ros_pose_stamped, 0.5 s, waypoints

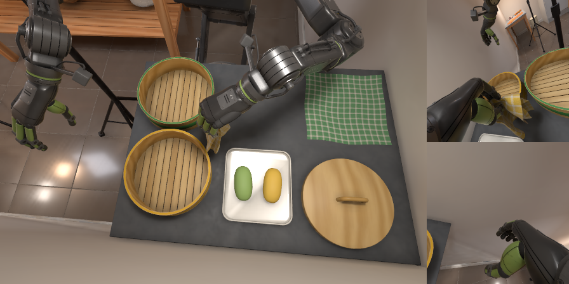R 692 -243 239, 23 -8 -97, 90 -35 25, 69, tips 15 4 125, 21 89 125, 4 89 125, -12 90 122, -27 91 108. L 566 114 194, 8 -15 -99, -52 84 -17, 0, tips 16 -42 122, 21 -57 125, 4 -56 124, -12 -53 122, -28 -55 109. Base. Camera 803 195 742, -31 -11 -94, -22 98 -4
right_pose: {position: {x: 0.6918, y: -0.2433, z: 0.2390}, orientation: {x: 0.819, y: 0.561, z: 0.073, w: 0.101}}
right_gripper: {position: 0.0694}
right_thumb: {thumb_x: 0.0152, thumb_y: 0.0043, thumb_z: 0.1246}
right_index: {index_x: 0.0209, index_y: 0.0886, index_z: 0.1250}
right_middle: {middle_x: 0.0043, middle_y: 0.0888, middle_z: 0.1252}
right_ring: {ring_x: -0.0124, ring_y: 0.0896, ring_z: 0.1219}
right_little: {little_x: -0.0272, little_y: 0.0911, little_z: 0.1081}
left_pose: {position: {x: 0.5656, y: 0.1145, z: 0.1935}, orientation: {x: -0.272, y: 0.958, z: -0.084, w: 0.018}}
left_gripper: {position: 0.0000}
left_thumb: {thumb_x: 0.0159, thumb_y: -0.0422, thumb_z: 0.1218}
left_index: {index_x: 0.0211, index_y: -0.0572, index_z: 0.1248}
left_middle: {middle_x: 0.0038, middle_y: -0.0563, middle_z: 0.1240}
left_ring: {ring_x: -0.0124, ring_y: -0.0534, ring_z: 0.1220}
left_little: {little_x: -0.0277, little_y: -0.0551, little_z: 0.1093}
base: {forward: 0.0000, left: 0.0000, turn_left: 0.000}

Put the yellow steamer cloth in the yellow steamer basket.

right_pose: {position: {x: 0.6918, y: -0.2444, z: 0.2388}, orientation: {x: 0.819, y: 0.561, z: 0.073, w: 0.101}}
right_gripper: {position: 0.0689}
right_thumb: {thumb_x: 0.0153, thumb_y: 0.0047, thumb_z: 0.1244}
right_index: {index_x: 0.0209, index_y: 0.0888, index_z: 0.1250}
right_middle: {middle_x: 0.0043, middle_y: 0.0890, middle_z: 0.1253}
right_ring: {ring_x: -0.0124, ring_y: 0.0892, ring_z: 0.1217}
right_little: {little_x: -0.0271, little_y: 0.0912, little_z: 0.1081}
left_pose: {position: {x: 0.7098, y: -0.0177, z: 0.1752}, orientation: {x: -0.440, y: 0.882, z: -0.150, w: 0.072}}
left_thumb: {thumb_x: 0.0169, thumb_y: -0.0516, thumb_z: 0.1182}
left_index: {index_x: 0.0206, index_y: -0.0494, index_z: 0.1219}
left_middle: {middle_x: 0.0040, middle_y: -0.0539, middle_z: 0.1230}
left_ring: {ring_x: -0.0124, ring_y: -0.0537, ring_z: 0.1219}
left_little: {little_x: -0.0275, little_y: -0.0559, little_z: 0.1094}
base: {forward: -0.0001, left: -0.0002, turn_left: -0.001}
